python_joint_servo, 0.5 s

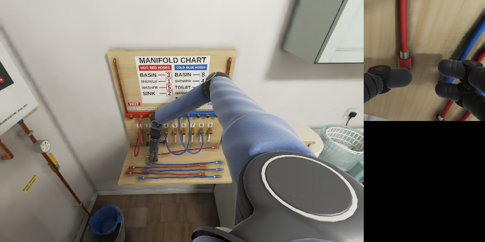R joints 81 52 -123 75 -37 6 -30, 817 -529 35, 17 14 -98, -84 54 -7, 29, tips 0 -26 159, 15 25 160, -15 25 160. Torso joints 937. Base. Head -48 37. Camera 116 -75 967, 53 -59 -60, -74 -67 0
arm.servo_j([1.410, 0.907, -2.148, 1.313, -0.644, 0.113, -0.525])
arm.gripper.move(0.029)
arm.move_thumb(0.000, -0.026, 0.159)
arm.move_index(0.015, 0.025, 0.160)
arm.move_middle(-0.015, 0.025, 0.160)
torso.move(0.937)
base.move(0.000, 0.000, 0.000)
head.move(-0.840, 0.640)

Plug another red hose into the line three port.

arm.servo_j([1.406, 0.898, -2.146, 1.269, -0.643, 0.142, -0.542])
arm.move_thumb(0.000, -0.026, 0.158)
arm.move_index(0.015, 0.026, 0.160)
